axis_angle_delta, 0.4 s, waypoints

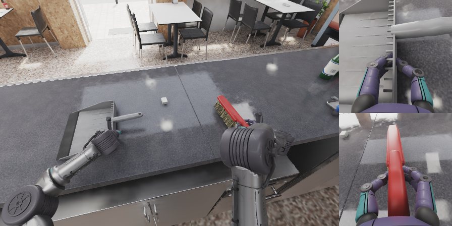R 395 -381 72, 85 2 -52, 3 -100 0, 16, tips 0 -12 95, 8 15 96, -8 14 96. L 495 118 35, 76 4 -65, -8 -99 -14, 0, tips 0 3 95, 8 -6 97, -8 -4 96. Camera 59 -17 570, 66 -15 -73, -21 -98 0

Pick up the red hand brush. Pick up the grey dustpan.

right position: 2.0 2.0 0.9; rotation: 0.05 -0.86 0.51 5.3; gripper: 0.1; thumb: 0.0 3.1 -2.4; index: 0.0 -2.6 -1.5; middle: 0.0 -2.6 -1.4
left position: -1.2 0.1 0.1; rotation: 0.00 0.00 -1.00 17.5; thumb: 0.0 -2.7 -2.5; index: 0.0 2.8 -2.1; middle: 0.0 2.5 -1.8
